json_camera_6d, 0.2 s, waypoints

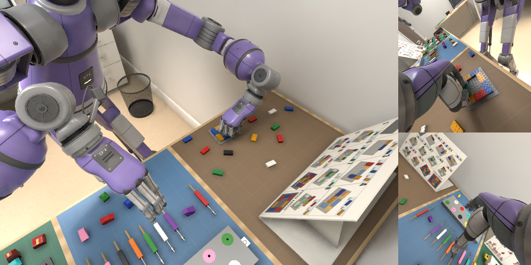R -124 117 478, 4 66 75, 85 37 -37, 96, tips 15 -12 123, 21 106 124, 4 106 125, -13 107 122. L 112 -1 842, 4 67 74, 85 -41 32, 3, tips 18 -34 106, 18 -60 108, 7 -43 74, -10 -40 66. Base. Camera 655, -4 -66 -75
{"right": {"position": [-0.124, 0.117, 0.478], "rotation": [0.520, -0.650, 0.554, 0.853, 0.369, -0.369], "gripper": 0.096, "thumb": [0.015, -0.012, 0.123], "index": [0.021, 0.106, 0.124], "middle": [0.004, 0.106, 0.125], "ring": [-0.013, 0.107, 0.122]}, "left": {"position": [0.112, -0.001, 0.842], "rotation": [-0.519, -0.622, 0.586, 0.854, -0.407, 0.324], "gripper": 0.003, "thumb": [0.018, -0.034, 0.106], "index": [0.018, -0.060, 0.108], "middle": [0.007, -0.043, 0.074], "ring": [-0.010, -0.040, 0.066]}, "base": [0.000, 0.000, 0.000]}

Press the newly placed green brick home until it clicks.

{"right": {"position": [-0.124, 0.116, 0.479], "rotation": [0.520, -0.650, 0.554, 0.853, 0.368, -0.369], "gripper": 0.096, "thumb": [0.015, -0.012, 0.123], "index": [0.021, 0.106, 0.124], "middle": [0.004, 0.106, 0.125], "ring": [-0.013, 0.107, 0.122]}, "left": {"position": [0.112, 0.008, 0.854], "rotation": [-0.520, -0.622, 0.586, 0.854, -0.408, 0.324], "gripper": 0.003, "thumb": [0.018, -0.033, 0.106], "index": [0.019, -0.060, 0.107], "middle": [0.007, -0.044, 0.074], "ring": [-0.010, -0.040, 0.066]}, "base": [0.000, 0.000, 0.000]}
